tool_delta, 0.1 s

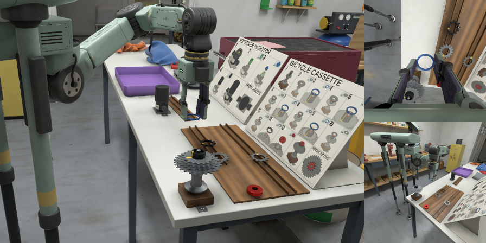R 47 353 953, 0 100 1, 90 0 43, 41. Base. Camera 1322, 2 37 93, 100 -5 0

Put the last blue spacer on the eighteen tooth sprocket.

R447476496500499500494 B500500500
